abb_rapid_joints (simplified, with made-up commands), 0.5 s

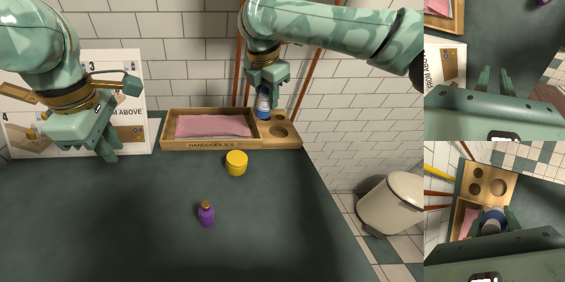R joints 125 38 -97 87 137 -134 -9, 605 -282 156, 7 -32 -94, -97 -24 1, 41. L joints 143 30 -113 108 139 -88 173, 509 108 154, 11 -4 -99, -97 23 -11, 22. Torso joints 170. Base. Camera 227 -22 406, 70 -19 -69, -26 -97 0
T_ROB_R: MoveAbsJ [124.8,37.8,-97.4,86.6,136.9,-133.5,-9.2], v10, fine, tool0;
T_ROB_R: g_MoveTo 40.7;
T_ROB_L: MoveAbsJ [143.1,30.1,-112.7,108.5,139.5,-88.1,172.8], v10, fine, tool0;
T_ROB_L: g_MoveTo 22.1;
Set_torso [170.4];
Set_base [0.0,0.0,0.0];

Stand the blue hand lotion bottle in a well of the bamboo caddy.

T_ROB_R: MoveAbsJ [112.7,35.4,-85.7,65.0,116.1,-127.3,-38.8], v300, fine, tool0;
T_ROB_R: g_MoveTo 37.0;
T_ROB_L: MoveAbsJ [143.1,30.1,-112.7,108.5,139.5,-88.2,172.8], v10, fine, tool0;
